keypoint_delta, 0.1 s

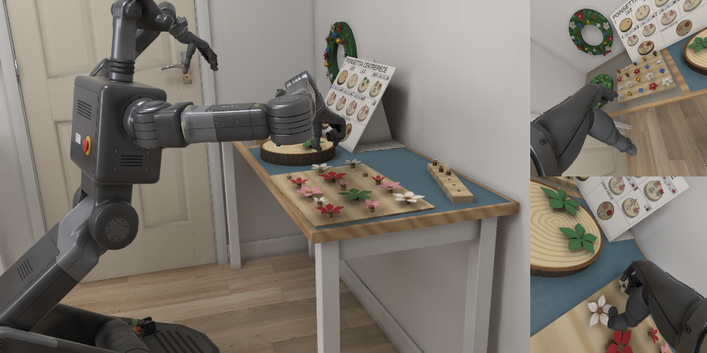R 159 430 1582, 5 100 -3, 72 -1 70, 36, tips 15 12 112, 15 82 113, 6 43 74, -10 40 66, -22 39 60. L -243 237 2045, 0 100 0, -85 0 -52, 96, tips 15 12 123, 21 -106 124, 4 -106 125, -13 -107 122, -28 -104 102. Base. Camera 501, -2 30 95, 100 5 0

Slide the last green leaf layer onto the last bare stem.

R512507442485500505505500494t499499500i500500500m500500500r500500500l501500500 L500500500 B500500500
